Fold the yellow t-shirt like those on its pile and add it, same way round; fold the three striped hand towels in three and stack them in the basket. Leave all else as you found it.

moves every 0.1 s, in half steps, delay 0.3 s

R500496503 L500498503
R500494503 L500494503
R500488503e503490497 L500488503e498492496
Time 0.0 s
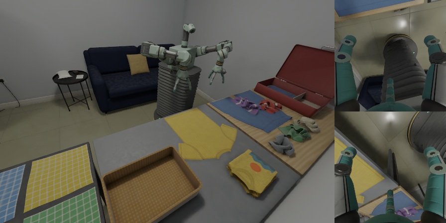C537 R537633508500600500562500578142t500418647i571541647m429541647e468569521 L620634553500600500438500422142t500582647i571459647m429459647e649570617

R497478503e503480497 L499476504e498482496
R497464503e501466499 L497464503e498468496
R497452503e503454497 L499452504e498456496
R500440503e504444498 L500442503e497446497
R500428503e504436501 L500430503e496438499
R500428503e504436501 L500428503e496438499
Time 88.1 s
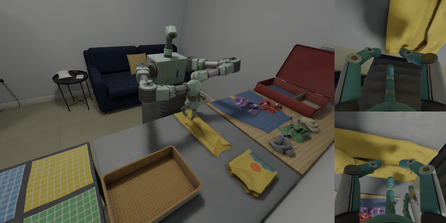C537 R552652441511599509473494596044t500470647i526515647m474515647e482592407 L560654477502600504470504405044t500530646i526485647m474485647e622577498

R450504533493448499500 L507498504496478504500
R448504534493448499500 L507498504495478506500
R448504534493448499500 L509498505495478506500
R448502534492450501500 L509500505496478504500
R450502533493450502500 L509500505496480504500
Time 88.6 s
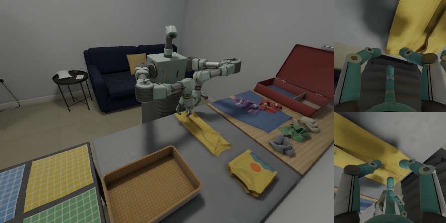C537 R542653447509599507443499582044t500470647i526515647m474515647e478590407 L562655477498600502484501401044t500530646i526485647m474485647e625579502

R450502533493450502500 L507500504496480504500
R452504533494450500500 L507500504496480504500
R465502525496464499500
R478500516497478500500
hold
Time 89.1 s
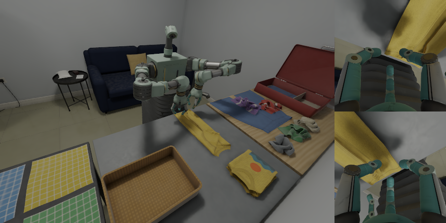C537 R533654453506600505419502559044t500470647i526515647m474515647e475588407 L563655478495600498498498400044t500530646i526485647m474485647e629582506

hold
R499498501
hold
R500500503
R502510504 L499510501500500497500
R502524507497500503500 L499522501
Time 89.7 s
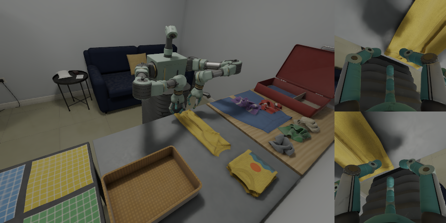C537 R529655456506600504412503547044t500470647i526515647m474515647e475587407 L564655478494600497503497400044t500530646i526485647m474485647e630583508

R502534507 L499534501501498496500
R502538507496500504500 L497538500502498494500
R503540508496500504500 L499538499502498494500
R503540508495500506500 L499538499502500494500
R503540508 L499538499502500494500
R503538508496500504500 L499538501502500494500
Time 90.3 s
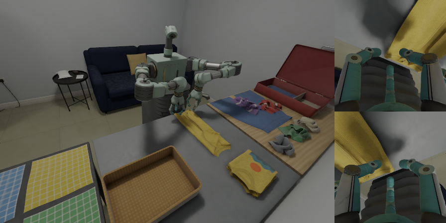C537 R529659456504600503412502547044t500470647i526515647m474515647e477589407 L564659478495600498503498400044t500530646i526485647m474485647e629585506

R502528507 L499528501
hold
R497504503499500501500
hold
R499498501
